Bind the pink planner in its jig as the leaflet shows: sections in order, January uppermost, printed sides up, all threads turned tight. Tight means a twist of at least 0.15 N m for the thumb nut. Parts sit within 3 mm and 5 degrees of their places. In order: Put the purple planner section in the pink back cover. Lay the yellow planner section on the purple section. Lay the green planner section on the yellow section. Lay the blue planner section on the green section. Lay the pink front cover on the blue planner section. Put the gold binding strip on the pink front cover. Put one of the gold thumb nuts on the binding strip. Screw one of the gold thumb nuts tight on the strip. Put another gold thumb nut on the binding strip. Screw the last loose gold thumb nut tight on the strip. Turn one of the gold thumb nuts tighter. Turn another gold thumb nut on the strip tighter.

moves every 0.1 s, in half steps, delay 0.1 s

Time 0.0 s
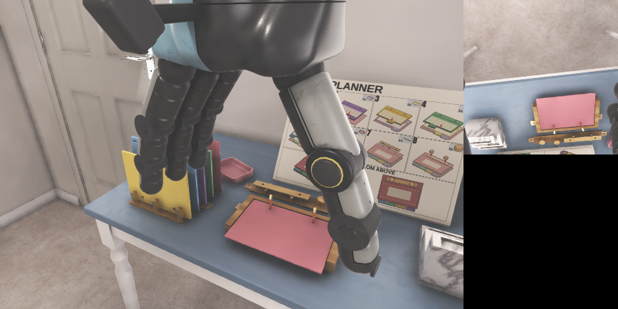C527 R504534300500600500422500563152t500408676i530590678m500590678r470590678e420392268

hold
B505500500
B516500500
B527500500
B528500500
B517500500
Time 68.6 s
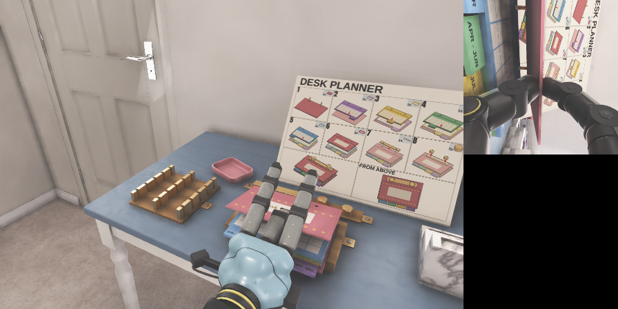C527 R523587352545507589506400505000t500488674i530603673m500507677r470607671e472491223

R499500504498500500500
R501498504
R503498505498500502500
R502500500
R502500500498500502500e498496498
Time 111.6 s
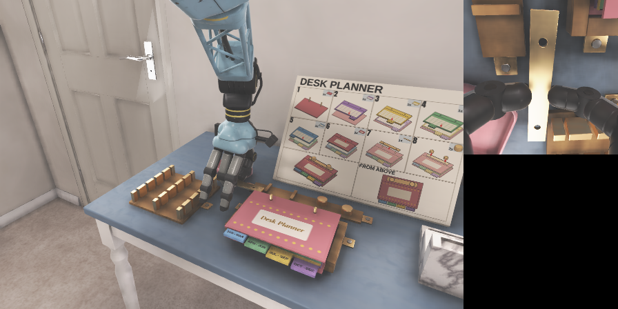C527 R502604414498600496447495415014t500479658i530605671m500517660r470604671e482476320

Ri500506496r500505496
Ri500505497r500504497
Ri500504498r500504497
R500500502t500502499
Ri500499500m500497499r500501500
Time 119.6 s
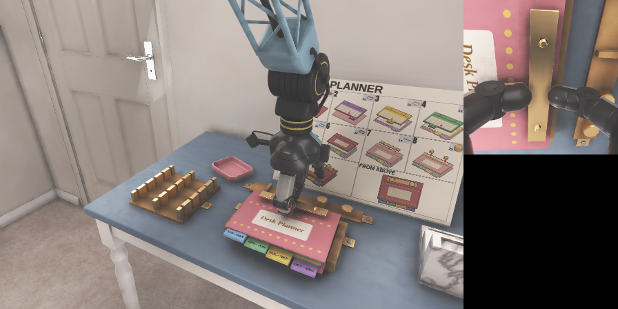C527 R533596381505600505547493588014t500479658i530617663m500517661r470617663e474447315

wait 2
Rt500501500m500499500
Rt500500499m500499500
Rt500499500m500501500
hold
Rt500498500m500502499
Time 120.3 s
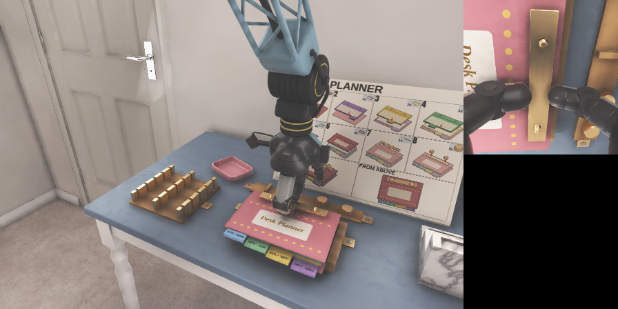C527 R533597381505600505547493588014t500479658i530617663m500517661r470617663e474448315

Rt500495500i500504497m500506499r500504497
Rt500492500i500506496m500509499r500506496
Rt500491501i500506496m500510500r500506495
Rt500494500i500504497r500504497
Ri500502498r500502498
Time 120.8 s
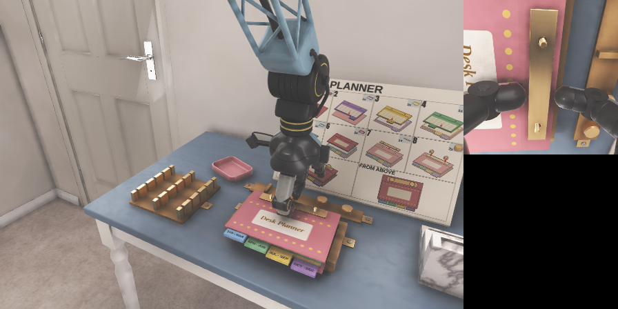C527 R533597381505600505547493588026t500474657i530622660m500523660r470622660e474448315

hold
Ri500503497
Rr500503497
Rr500503497
hold
Rr500505496
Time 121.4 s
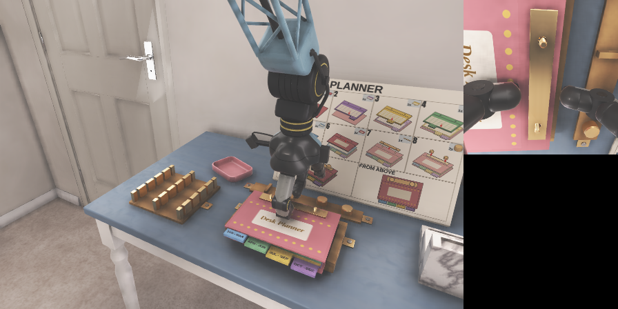C527 R533597381505600505547493588036t500469657i530622659m500529660r470621660e474448315

Rr500503497
Rr500504496
R500496500
R498490500r500501499
R498480500
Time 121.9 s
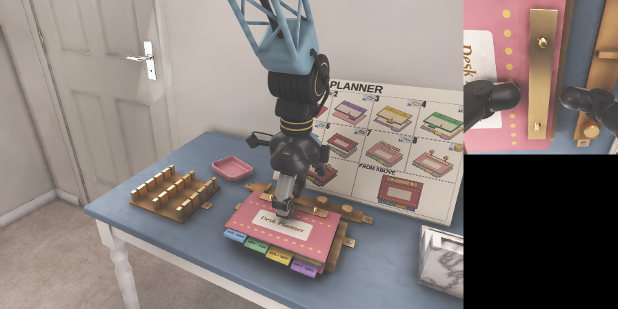C527 R533596381505600505547493588036t500469657i530622659m500529660r470625657e474448315

R500472500
R499468504
R497466508498500502500
R494464511495500505500
R491464517493500507500
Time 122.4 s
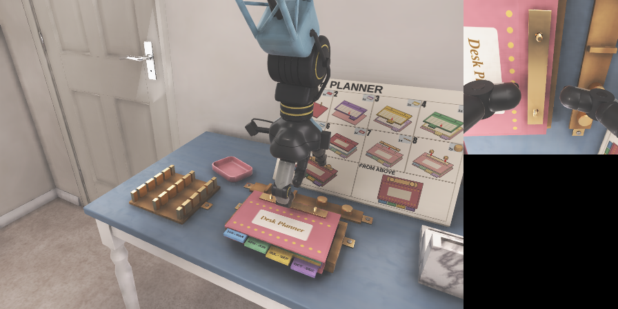C527 R532589382504600504547494588036t500469657i530622659m500529660r470625657e472443314

R493468515493500507500
R494476513495498505500
R497486506
R498494502498500502500
hold
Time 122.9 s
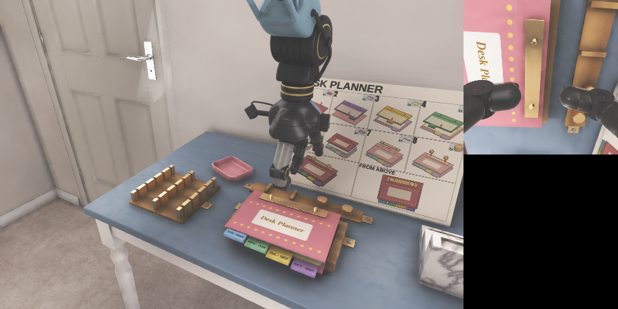C527 R531583385500600500547500588036t500469657i530622659m500529660r470625657e471442317

R500500502
hold
Rt500498503i500502498m500502502r500498501
R500500500t500486513i500495504m500515512r500491508
Rt500463521i500486511m500538520r500479515
Rt500451517i500477514m500548516r500473517
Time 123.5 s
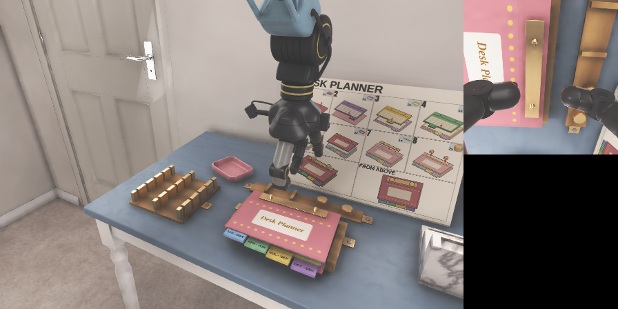C527 R531583385500600500547500588038t500468659i530622659m500530661r470623658e471442317

Rt500452507i500480512m500542507r500473515
hold
Rt500483497i500490504m500512499r500492504
Rm500508498
Rm500505499
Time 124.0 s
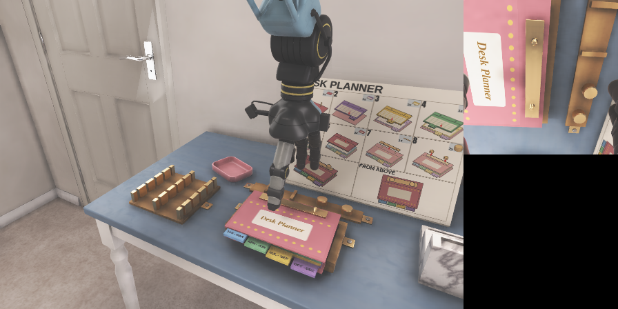C527 R531583385500600500547500588149t500412677i530597676m500584679r470592677e471442317

R502500500t500502499i500495500m500497499r500496500
R504500501t500506500i500493500m500492500r500493500
R508500501t500510500i500490500m500489500r500490500
R512500502t500511500i500490500m500489500r500490500
R514502503500502500500t500510500i500489500m500489500r500489500
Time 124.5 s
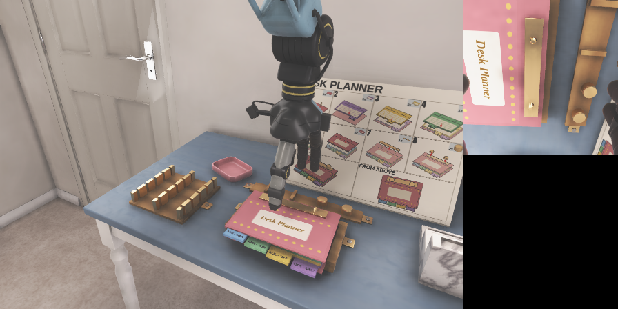C527 R532583385500600500547500588144t500414676i530584678m500581678r470584678e471443317

R516502501t500508500i500489500m500489500r500489500
R516502501500502500500t500507500i500489500m500489500r500489500
R518500501t500506500i500489500m500489500r500489500
R516500503500502500500t500506500i500489500m500489500r500489500
R516500503t500507500i500489500m500489500r500489500
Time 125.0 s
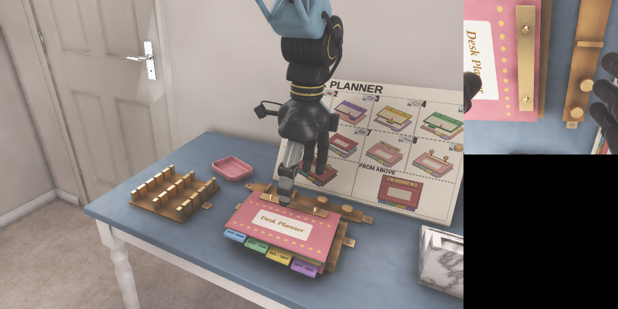C527 R536583386500600500548501587115t500426677i530567678m500565678r470567678e472445318

R516500503500502500500t500508499i500489500m500489500r500489500
R516502501t500509499i500488500m500489500r500489500
R518502503500502498500t500510500i500488500m500489500r500489500
R518502503t500510500i500488500m500488500r500489500
R516500503t500511500i500488500m500488500r500488500
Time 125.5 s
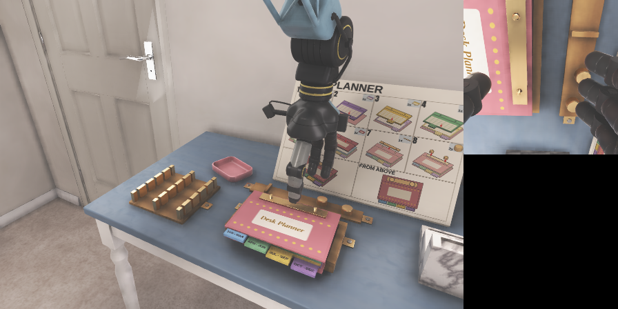C527 R540583386500600500550501587089t500437676i530550678m500549678r470551678e473449319

R516500501500502500500t500511500i500488500m500488500r500488500
R516500501t500510500i500488500m500488500r500488500
R516502503500502500500t500510500i500495500m500494500r500489500
R518502503t500511500i500495500m500495500r500494500
R516502503500502500500t500512500i500496500r500496500
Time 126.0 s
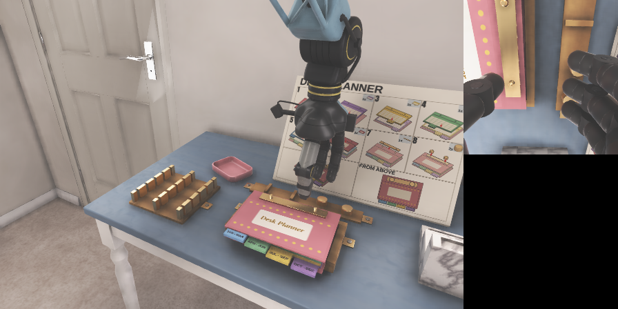C527 R544584387500600500551500586059t500450676i530534678m500532678r470534679e475452320

R518500501t500512500e507516495
R516500501500502500500t500501500i500499500
R516502501t500506498i500495499m500496499r500496499
R516502503t500502500i500499500m500500499r500499500
R516500503500502500500t500506500
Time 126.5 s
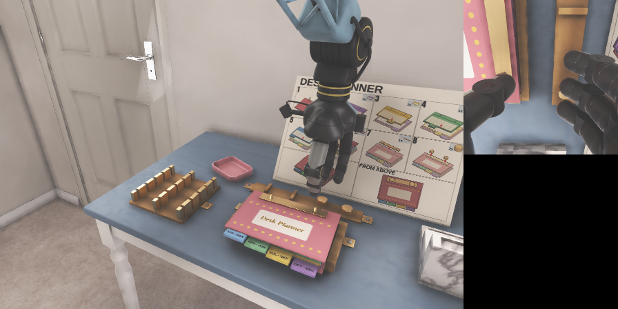C527 R548584387500600500552501585046t500461676i530531678m500530678r470530678e476456320

R518500501m500502500r500501500
R516502501500502498500t500505499i500498499m500498500r500498499
R516502503t500502500i500501500m500500501r500501500
R516500503500502500500
R518500501
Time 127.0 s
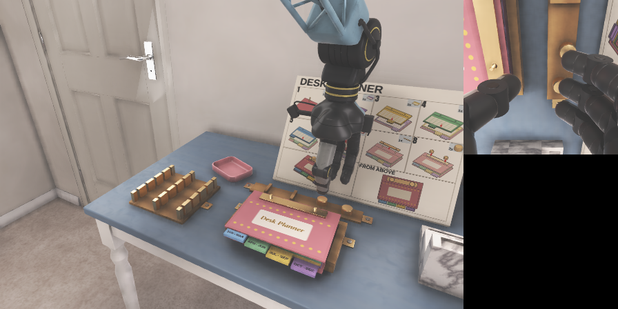C527 R553584388500600500553500585038t500467676i530528678m500529678r470528678e477459321

R518502501500502500500
R516502503
R514502503
R516500503500502500500
R516500503
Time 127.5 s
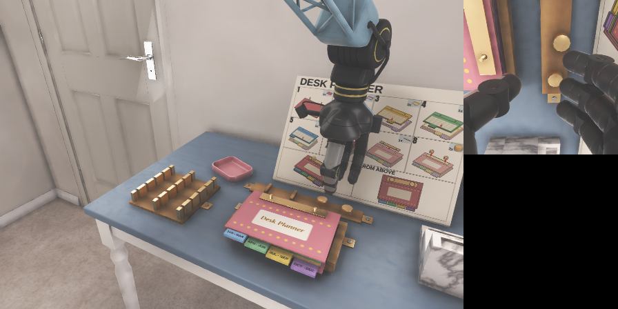C527 R557585388500600500554500584039t500467676i530530678m500530678r470530678e478463322

R518500503
R516502503500502498500
R516502501
R516500503500502500500
R518500503
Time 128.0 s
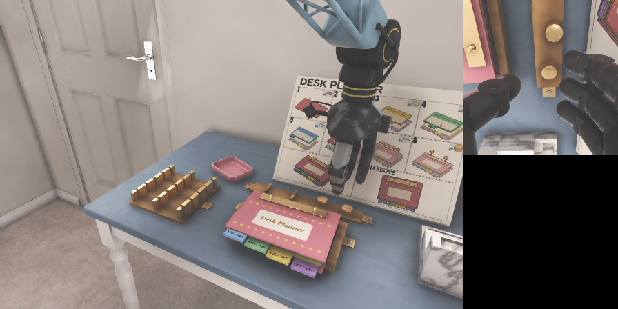C527 R561585389500600500556500583039t500467676i530530678m500530678r470530678e479467324

R516502503500502500500
R516502501
R514508501
R512520500
R508534501500502500500
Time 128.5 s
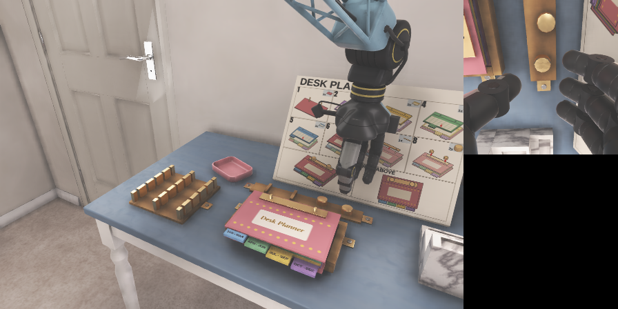C527 R565586390500600500557500582039t500467676i530530678m500530678r470530678e480473326

R504546501
R500546502
R498538500
R500520500
hold
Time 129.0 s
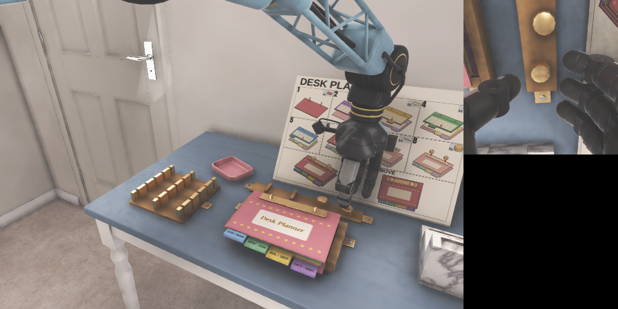C527 R566595390499600500558501582039t500467676i530530678m500530678r470530678e481481328

R500502500
hold
hold
R502512500500496498500
R502524500500494498500
R500530500500494500500
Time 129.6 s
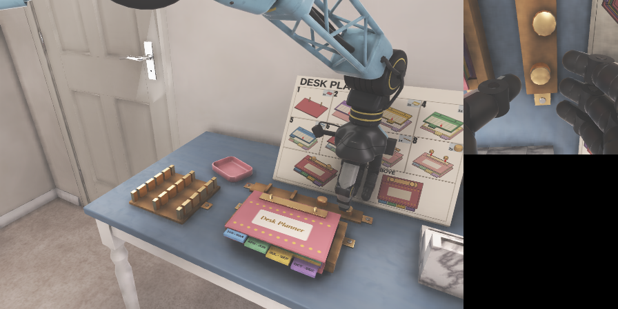C527 R567597390500600500558500582039t500467676i530530678m500530678r470530678e481482328

R500524500
R500518500
R500514500
hold
R500500500
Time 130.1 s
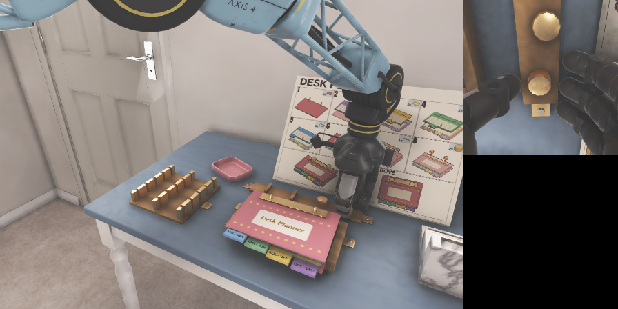C527 R567603390500600500555500584039t500467676i530530678m500530678r470530678e481486329

hold
hold
Rt500502500i500498500m500497500r500498500
Rt500505500i500495500m500494500r500495500
Rt500509500i500491500
Rt500505500i500495500m500494500r500495500
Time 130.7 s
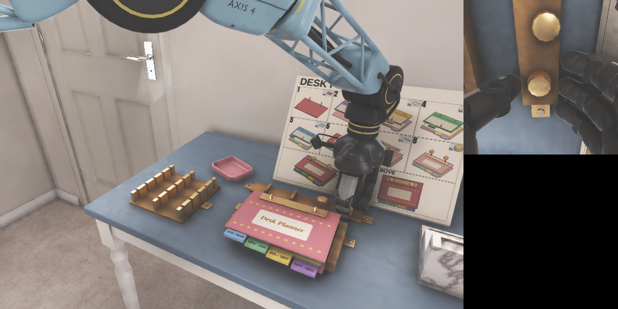C527 R567604390500600500555500584033t500470676i530527678m500527679r470527678e481486329

Rt500505500i500495500m500494500r500495500
Rt500505500i500496500r500495500
Rt500502499i500499499m500499499r500499499
Rt500506498i500497499m500497498r500498499
Rt500510496i500496498m500495497r500497498
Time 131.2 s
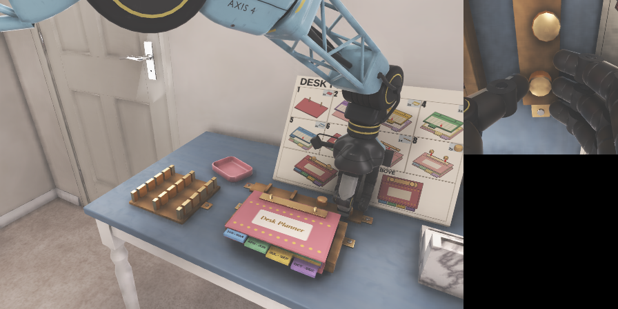C527 R567604390500600500555500584023t500476676i530521678m500522678r470522678e481486329

Rt500510497i500495499m500493498r500496499
Rt500509497r500496499
Rm500491498
Ri500498500m500489497r500498500
hold
